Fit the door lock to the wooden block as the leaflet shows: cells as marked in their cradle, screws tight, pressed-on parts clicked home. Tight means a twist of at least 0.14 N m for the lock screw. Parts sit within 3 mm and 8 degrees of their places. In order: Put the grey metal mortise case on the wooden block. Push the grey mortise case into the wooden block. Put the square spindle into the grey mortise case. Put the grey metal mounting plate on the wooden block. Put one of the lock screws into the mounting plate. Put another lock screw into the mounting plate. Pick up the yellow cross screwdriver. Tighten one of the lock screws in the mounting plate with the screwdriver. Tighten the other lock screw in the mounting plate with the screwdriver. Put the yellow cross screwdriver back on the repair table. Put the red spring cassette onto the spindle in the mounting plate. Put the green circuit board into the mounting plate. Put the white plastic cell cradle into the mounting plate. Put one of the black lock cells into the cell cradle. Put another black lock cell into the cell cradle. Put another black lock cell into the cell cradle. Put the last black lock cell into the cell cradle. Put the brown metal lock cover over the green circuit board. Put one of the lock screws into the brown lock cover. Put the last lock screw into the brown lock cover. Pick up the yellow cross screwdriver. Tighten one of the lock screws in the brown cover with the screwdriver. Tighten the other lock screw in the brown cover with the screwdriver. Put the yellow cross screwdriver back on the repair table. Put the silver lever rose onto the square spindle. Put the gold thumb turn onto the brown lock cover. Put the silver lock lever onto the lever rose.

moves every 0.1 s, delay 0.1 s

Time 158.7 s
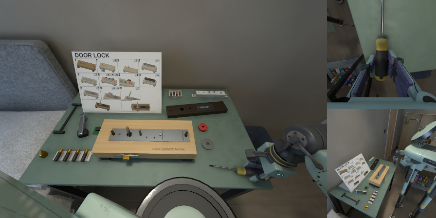C548 R583627288499600500519500598031e582573198 E522548

hold
R500500500500500499515
hold
hold
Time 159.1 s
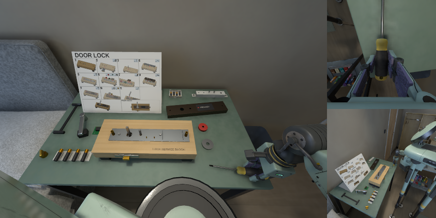C548 R583627288500600501519499598035e582573197 E522548

hold
hold
hold
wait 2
R500491500
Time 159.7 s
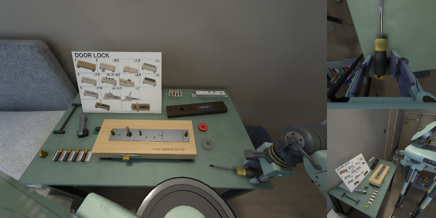C548 R583627288500600501519499598046e582572198 E522548

R496480501499501500500
R481473508500503500500
R466474517500504500512
R458482529500506500500
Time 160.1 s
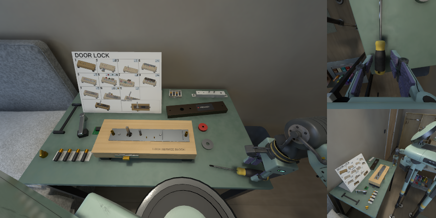C548 R575616292500600500523500597046e584566202 E522548

R458490541500508500500
R469493552500508501500
R481493561500508501500
R485494564500508501500
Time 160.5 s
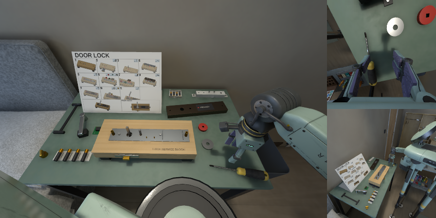C548 R563613309501600500533500595058e593557229 E522548

R483494562501507500500
R479498554501507500500
R478504544501506500500
R485511527
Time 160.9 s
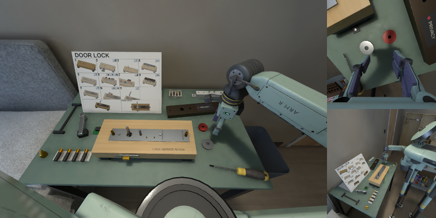C548 R555611334500600499543501590058e594553256 E522548

R494516511501501500500
R499512502
hold
hold
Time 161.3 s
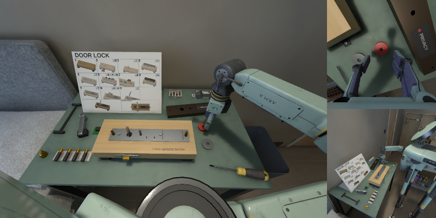C548 R552616339500600500544500590058e594554259 E522548

hold
R497504501500505500500
R494509502500510500500
R493516502500510500500
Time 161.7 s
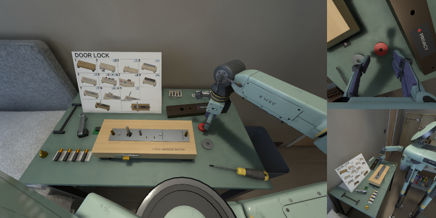C548 R551618340500600500551500586058e594554260 E522548

R494522502501508500500
R497522502
R499517500500501500500
R500509499
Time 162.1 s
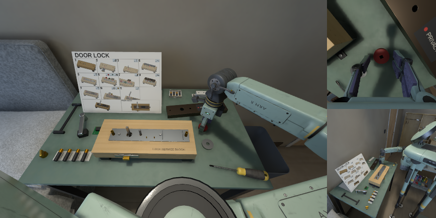C548 R549626340500600500557500582058e594558262 E522548

R500503500
hold
R500500500500500500460
R500500500500500500460
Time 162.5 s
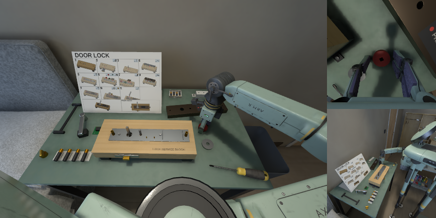C548 R549628340500600500557500582057e594558262 E522548

R500500500500500500460
R500500500500500500460
R500500500500500500460
R500500500500500500490
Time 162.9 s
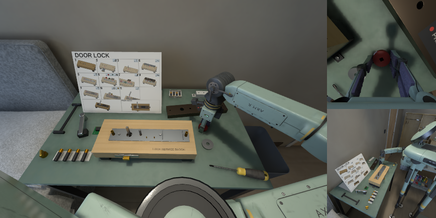C548 R549628340500600500557500582043e594558262 E522548

R500500500500500500490
R500500500500500500490
hold
hold
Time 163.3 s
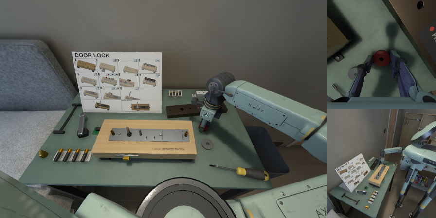C548 R549628340500600500557500582042e594558262 E522548

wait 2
R500490500
R500479500
R498466499
R494456498
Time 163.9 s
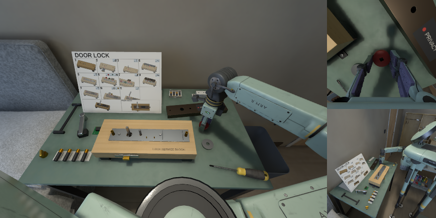C548 R549619340500600500557500582042e594554261 E522548

R485453496
R474455494
R459466490
R447478486e493492522
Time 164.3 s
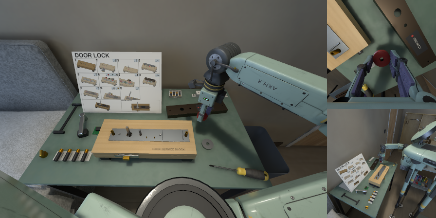C548 R538600337501600501557499582042e590544263 E522548

R441484484500498500500e493500531
R440487484499497501500
R440487484499497501500e485496540
R440487484500497501500e481497543
